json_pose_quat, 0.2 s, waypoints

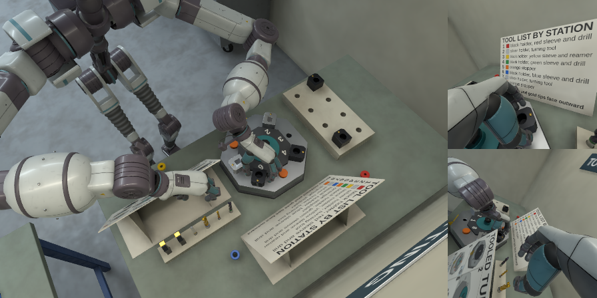R 716 -157 291, 1 0 -100, 64 77 1, 46, tips 21 25 153, 34 91 155, 9 91 155. L 758 78 108, 18 -26 -95, -85 -53 -1, 58, tips 21 -18 153, 34 -97 155, 9 -97 154. Base. Camera 1031 -276 1164, -37 28 -89, 71 70 -7
{"right": {"position": [0.716, -0.157, 0.291], "rotation": [0.003, 0.342, 0.940, 0.002], "gripper": 0.046, "thumb": [0.021, 0.025, 0.153], "index": [0.034, 0.091, 0.155], "middle": [0.009, 0.091, 0.155]}, "left": {"position": [0.758, 0.078, 0.108], "rotation": [0.071, 0.863, -0.479, 0.142], "gripper": 0.058, "thumb": [0.021, -0.018, 0.153], "index": [0.034, -0.097, 0.155], "middle": [0.009, -0.097, 0.154]}, "base": [0.000, 0.000, 0.000]}

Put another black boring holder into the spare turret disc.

{"right": {"thumb": [0.021, 0.024, 0.153], "index": [0.034, 0.092, 0.155]}, "left": {"position": [0.760, 0.085, 0.136], "rotation": [0.071, 0.868, -0.473, 0.135], "gripper": 0.059}}
